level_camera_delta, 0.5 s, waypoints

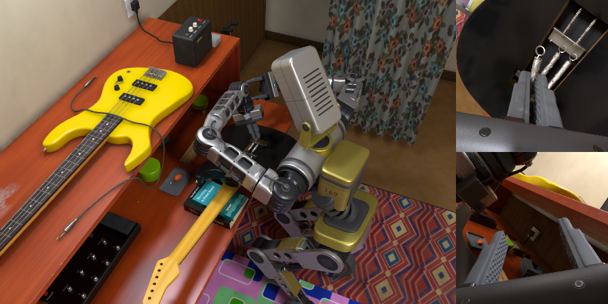R 66 1154 1424, -76 -29 -59, -25 -70 66, 60. L 76 1235 1243, 31 93 -21, -94 33 8, 7. Base. Camera 1368, -2 73 68, 100 3 0

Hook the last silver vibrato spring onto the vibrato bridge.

R506500515500500500500 L512541489491535490493 B500500500
